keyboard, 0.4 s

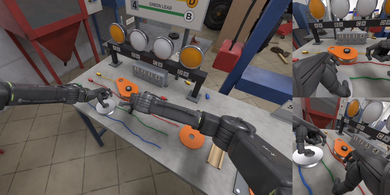R -83 544 418, -39 92 5, 1 -5 100, 30, tips 13 10 91, 13 69 91, 5 37 62, -8 34 55, -18 33 51. L -184 543 452, 59 80 -10, -15 -1 -99, 30, tips 13 -10 91, 13 -69 91, 6 -36 62, -8 -33 55, -18 -33 50. Base. Head 0 49. Camera 1459, 0 75 66, 100 0 0

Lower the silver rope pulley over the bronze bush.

R> a55 f9 w16 k2 j8 L> a57 f8 s4 i1 q4 j1
